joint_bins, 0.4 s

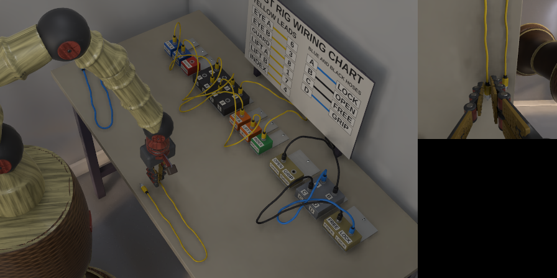R joints -12 -1 66 95 20 23 -120, 409 120 52, -5 12 -99, -91 -41 0, 13. Torso joints 308. Base. Camera 378 -916 1502, 11 62 -78, 99 -17 1

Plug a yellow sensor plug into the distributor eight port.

119 134 115 125 109 141 146 0 128 128 128 128
